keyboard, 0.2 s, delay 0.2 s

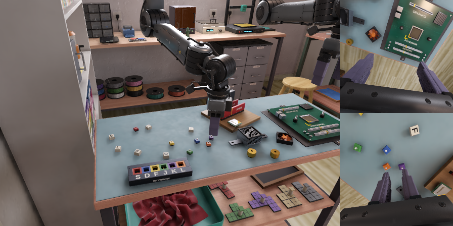R 147 417 620, 0 100 -1, 20 1 98, 27. L 498 255 666, 0 100 0, 90 0 43, 94. Base. Camera 472, 0 50 87, 100 0 0

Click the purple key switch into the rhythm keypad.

R> f3 w1
